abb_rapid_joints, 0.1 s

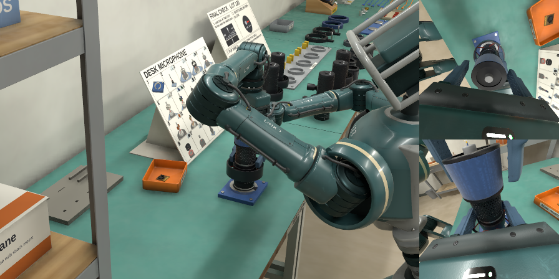R joints 81 33 -91 97 -25 43 -81, 405 74 97, -28 93 -25, 96 29 0, 62. L joints 124 27 -102 101 -60 89 -32, 405 78 173, 0 0 -100, 98 -21 0, 85. Torso joints 245. Base. Camera -403 1163 795, 59 -68 -43, -75 -66 3
T_ROB_R: MoveAbsJ [80.8,32.8,-90.8,97.1,-24.8,42.5,-81.1], vmax, fine, tool0;
T_ROB_R: g_MoveTo 62.2;
T_ROB_L: MoveAbsJ [123.8,27.3,-101.7,101.0,-59.8,89.4,-31.8], vmax, fine, tool0;
T_ROB_L: g_MoveTo 85.1;
Set_torso [245.2];
Set_base [0.0,0.0,0.0];

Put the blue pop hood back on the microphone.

T_ROB_R: MoveAbsJ [81.4,33.7,-90.5,97.5,-24.5,43.2,-80.6], vmax, fine, tool0;
T_ROB_L: MoveAbsJ [125.9,26.9,-102.0,99.6,-57.8,90.4,-32.8], vmax, fine, tool0;
Set_torso [244.1];
Set_base [-0.2,0.0,0.0];
